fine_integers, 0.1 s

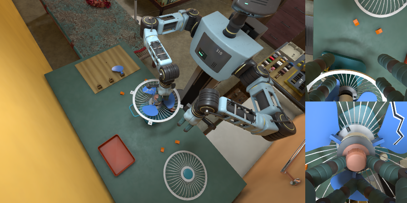R 447 12 247, -1 0 -100, -51 -86 1, 19, tips 18 -17 129, 19 18 131, -19 6 130, -19 -3 130. L 464 211 329, 0 0 -100, 99 17 0, 55, tips 19 35 131, 19 -36 131, -19 -36 131, -19 36 131. Base. Camera 781 246 971, -34 -29 -89, -80 59 11
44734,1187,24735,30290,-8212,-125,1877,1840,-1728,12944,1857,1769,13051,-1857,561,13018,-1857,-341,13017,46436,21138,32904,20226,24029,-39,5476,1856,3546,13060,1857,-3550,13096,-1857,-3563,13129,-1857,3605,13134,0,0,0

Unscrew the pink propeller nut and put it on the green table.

44711,1162,25072,30273,-8160,-5,420,1839,-177,12243,1807,-780,11700,-1857,-1739,11418,-1857,1959,11367,46397,21154,32917,20223,24029,-29,5505,1856,3566,13062,1857,-3584,13099,-1857,-3567,13103,-1857,3641,13136,3,-20,-2
